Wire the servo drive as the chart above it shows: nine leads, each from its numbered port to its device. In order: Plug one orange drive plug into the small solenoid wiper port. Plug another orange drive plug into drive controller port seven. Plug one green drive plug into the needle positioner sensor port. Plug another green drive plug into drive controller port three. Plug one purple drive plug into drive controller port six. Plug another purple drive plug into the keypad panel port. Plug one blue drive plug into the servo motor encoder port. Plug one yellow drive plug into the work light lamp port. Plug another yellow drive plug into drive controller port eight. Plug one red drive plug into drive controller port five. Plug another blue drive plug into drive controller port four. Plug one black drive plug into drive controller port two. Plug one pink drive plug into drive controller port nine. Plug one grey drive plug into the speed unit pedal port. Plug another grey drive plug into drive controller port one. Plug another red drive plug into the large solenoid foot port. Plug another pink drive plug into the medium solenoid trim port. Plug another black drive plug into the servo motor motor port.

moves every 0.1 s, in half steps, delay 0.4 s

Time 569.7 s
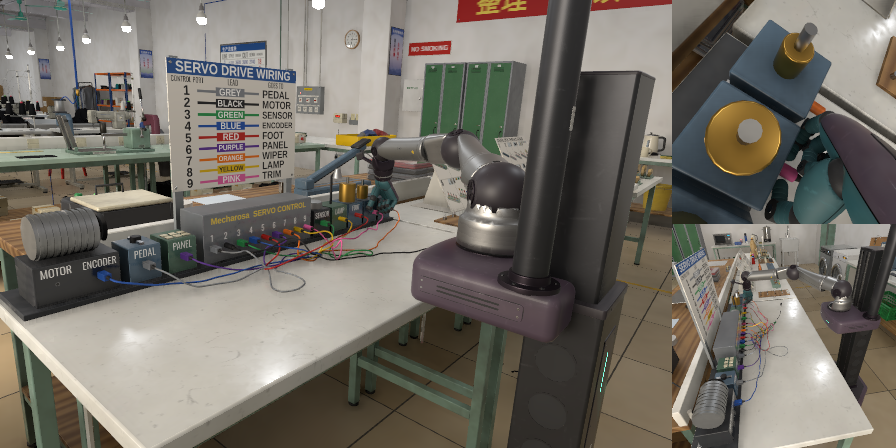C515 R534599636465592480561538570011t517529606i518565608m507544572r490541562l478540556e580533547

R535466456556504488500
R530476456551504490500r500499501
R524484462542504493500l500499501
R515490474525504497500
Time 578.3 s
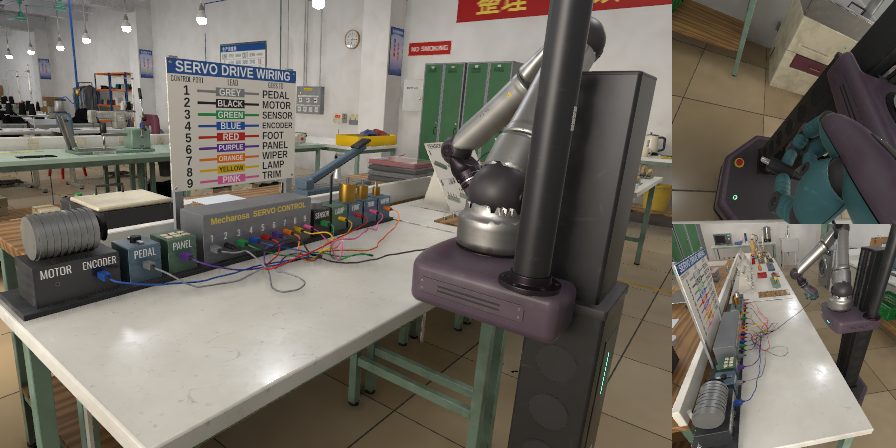C515 R599584523515598509546501411002t518534606i519557607m507545563r490543555l478542551e617474492

R500500500
hold
hold
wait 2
B500502500
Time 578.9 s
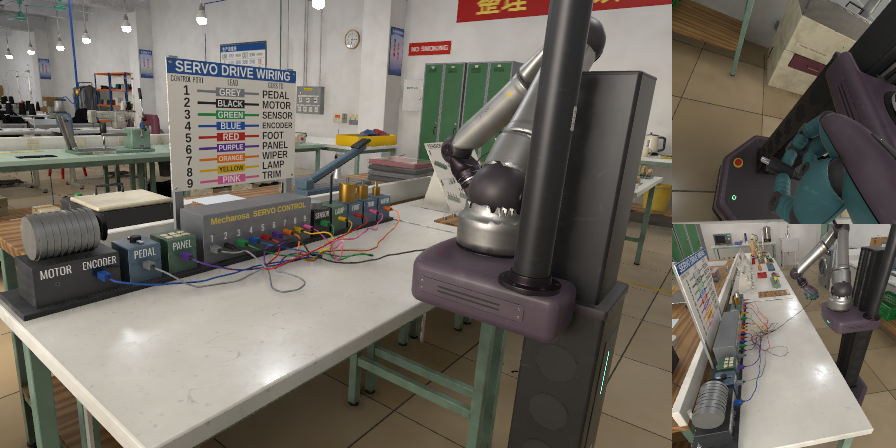C515 R599584523515598508545500411002t518534606i519557607m507545563r490543555l478542551e617474492

B499510500
B497522500
B495534500
B493544500
B492552500
B492558500
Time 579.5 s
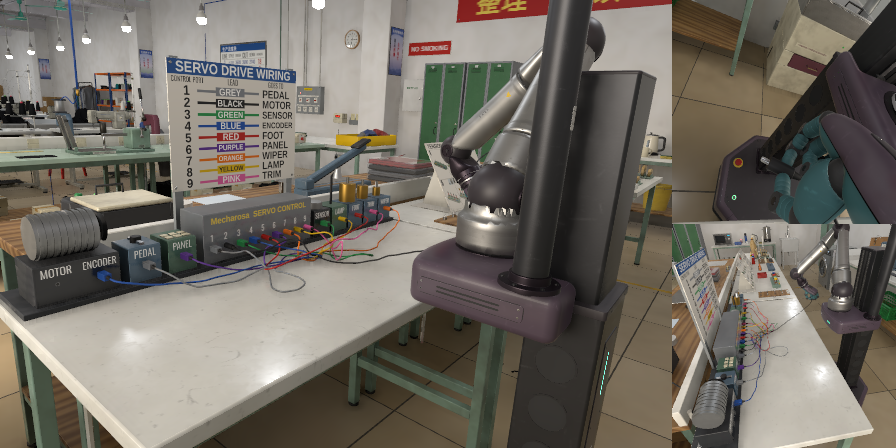C515 R597584519515599508545500411002t518534606i519557607m507545563r490543555l478542551e614474489

B491562501
B491564501
B491563500
B491559500
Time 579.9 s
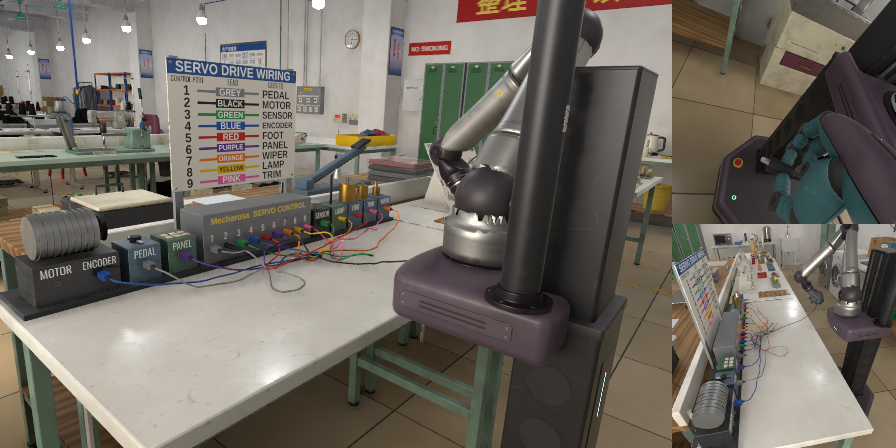C515 R585584500515598508545500411002t518534606i519557607m507545563r490543555l478542551e602474470

B492553500
B493546500
B495537500
B496526500
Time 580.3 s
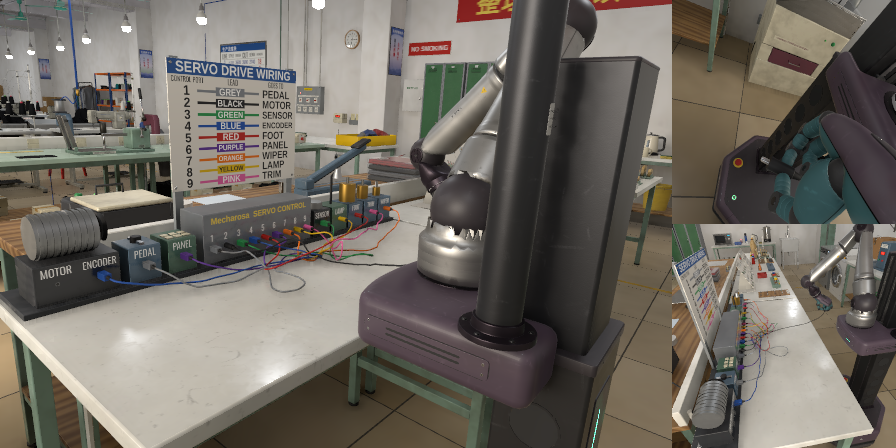C515 R570583477515598508546500411002t518534606i519557607m507545563r490543555l478542551e588474447

B498513500
hold
hold
hold
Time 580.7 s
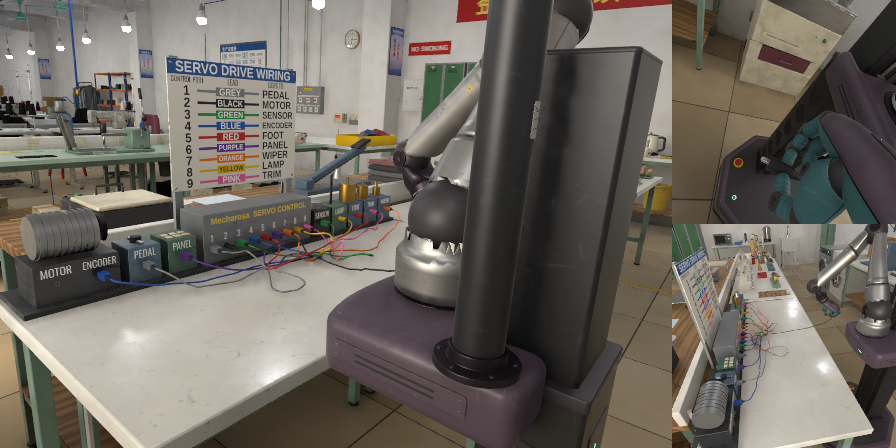C515 R561583463515598509546501411002t518534606i519557607m507545563r490543555l478542551e580474435

hold
hold
hold
hold
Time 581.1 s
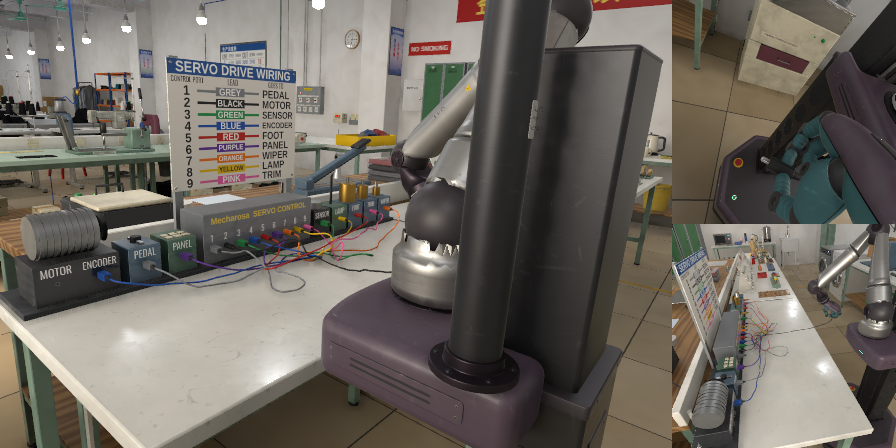C515 R561584462515598508546500411002t518534606i519557607m507545563r490543555l478542551e578474432

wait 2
R472492489502494501500
R441486476502488501500
R405476462504480501500
R385472454503476503500
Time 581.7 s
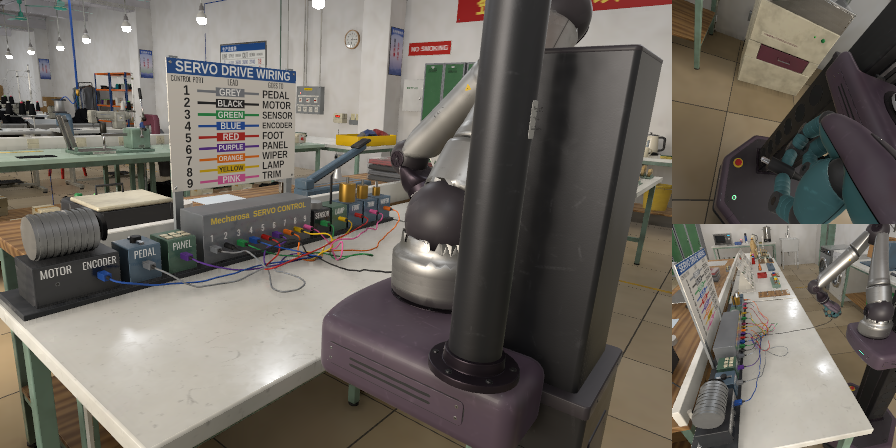C515 R561584462515598508546500411002t518534606i519557607m507545563r490543555l478542551e578474432

R372468449505472504500e445478502
R368468447504472506500
R366468446504470506500
R364470446502468505500
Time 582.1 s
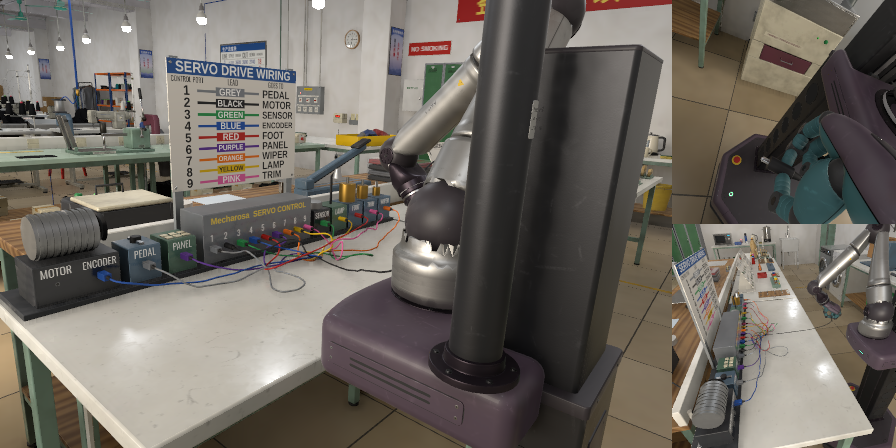C515 R551581458514598511552502415002t518534606i519557607m507545563r490543555l478542551e572471431

R362474447504466506500
R360482451503462508500
R359490454503456508500
R359502459503450510500
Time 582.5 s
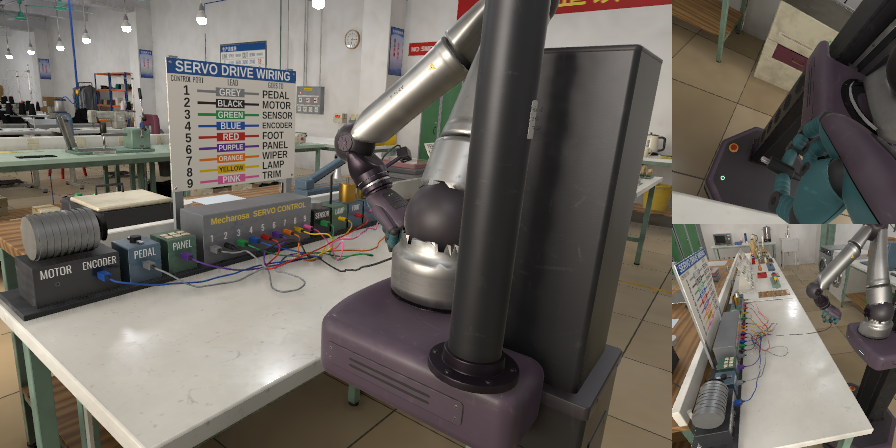C515 R532576451510598515563505423002t518534606i519557607m507545563r490543555l478542551e565468432

R358512462504444512500
R358518467504440512500
R360522468503438514500
R361524470503436514500
